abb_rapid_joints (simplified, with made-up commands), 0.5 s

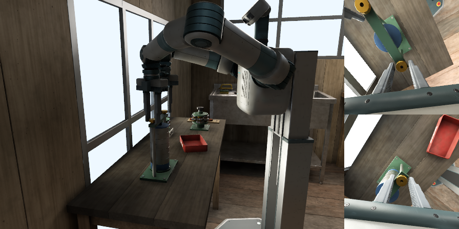R joints 106 13 -97 106 -76 82 -12, 507 36 1069, 0 0 -100, -97 -24 0, 41. L joints 117 39 -115 112 -73 76 118, 554 200 1067, 0 0 -100, -79 62 0, 41. Torso joints 736. Base. Camera 500 1207 1323, -2 -97 -23, -100 3 -1
T_ROB_R: MoveAbsJ [106.0,12.6,-96.9,106.2,-76.1,82.4,-12.2], v10, fine, tool0;
T_ROB_R: g_MoveTo 40.9;
T_ROB_L: MoveAbsJ [117.5,39.2,-115.3,112.5,-73.1,75.8,118.2], v10, fine, tool0;
T_ROB_L: g_MoveTo 40.8;
Set_torso [736.2];
Set_base [0.0,0.0,0.0];

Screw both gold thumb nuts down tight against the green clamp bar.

T_ROB_R: MoveAbsJ [107.0,12.3,-98.2,105.8,-75.2,81.5,3.2], v20, fine, tool0;
T_ROB_R: g_MoveTo 0.9;
T_ROB_L: MoveAbsJ [116.1,39.7,-113.5,112.4,-73.9,77.1,102.8], v20, fine, tool0;
T_ROB_L: g_MoveTo 0.8;
Set_base [0.1,0.0,0.0];
